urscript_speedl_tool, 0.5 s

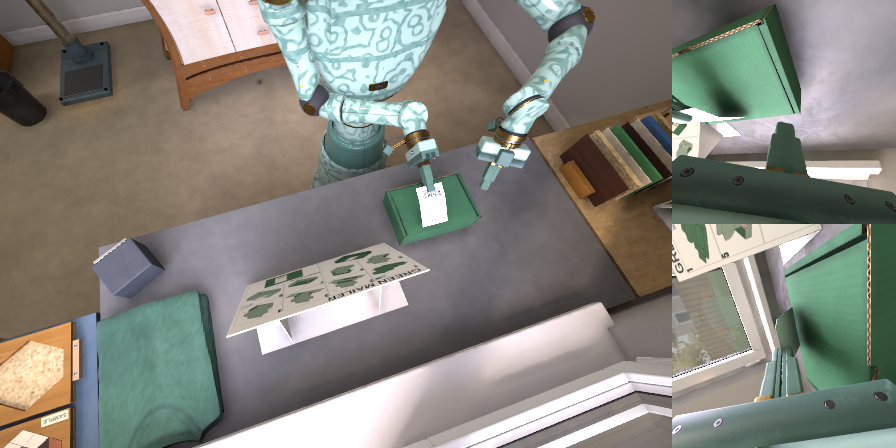R 263 737 402, 25 34 -91, -9 94 33, 0. L 407 717 402, -13 86 -49, 97 0 -25, 0. Base. Camera 872, 0 93 37, 100 0 0

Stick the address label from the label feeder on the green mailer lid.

speedl(in_tool([0.000, 0.061, -0.010, 0.00, 0.00, 0.00]), a=5) # right
rq_move(255) # right
speedl(in_tool([-0.031, -0.036, 0.031, 0.00, 0.00, 0.00]), a=5) # left
rq_move(252) # left
set_base([0.000, 0.000, 0.000])
